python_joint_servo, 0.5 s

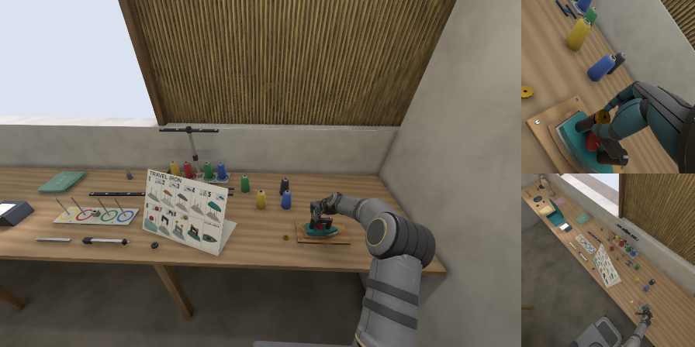R joints 27 50 22 83 7 16 -38, 629 -52 900, 2 0 -100, 97 26 2, 16, tips 13 20 105, 12 59 105, 5 38 58. Torso joints 584. Base. Camera 27 162 1575, 80 3 -59, 4 -100 0
arm.servo_j([0.465, 0.869, 0.387, 1.441, 0.125, 0.288, -0.671])
arm.gripper.move(0.016)
arm.move_thumb(0.013, 0.020, 0.105)
arm.move_index(0.012, 0.059, 0.105)
arm.move_middle(0.005, 0.038, 0.058)
torso.move(0.584)
base.move(0.000, 0.000, 0.000)

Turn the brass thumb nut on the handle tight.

arm.gripper.move(0.001)
arm.move_thumb(0.002, 0.032, 0.105)
arm.move_index(0.025, 0.047, 0.104)
